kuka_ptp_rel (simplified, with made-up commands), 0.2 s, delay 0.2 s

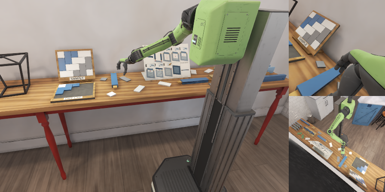R joints -23 62 98 -56 101, 405 -581 123, 26 -19 -95, 43 -86 28, 64, tips 15 7 124, 24 86 126, 6 86 125, -10 40 66. Torso joints 802. Base. Camera 495 663 628, -19 -84 -51, -98 20 2

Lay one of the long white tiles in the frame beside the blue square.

PTP_REL {A1 -7.95, A2 3.65, A3 4.13, A4 1.64, A5 1.25}
